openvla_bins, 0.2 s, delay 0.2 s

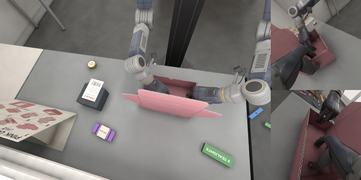R 124 21 699, 12 39 91, 81 49 -32, 64, tips 16 6 124, 24 85 126, 6 84 125, -10 41 64, -21 40 58. L 278 37 636, -5 35 94, 97 25 -4, 3, tips 15 -35 123, 24 -54 125, 7 -54 124, -10 -42 56, -22 -41 51. Base. Camera 682, -11 -38 -92

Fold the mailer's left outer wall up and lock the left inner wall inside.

128 128 128 128 128 128 162 128 128 128 128 128 128 128 128 128 128 128 128 128 128 128 128 129 131 128 131 129 0 128 128 128 128 128 128 128 128 128 128 128 128 128 128 128 128 128 128
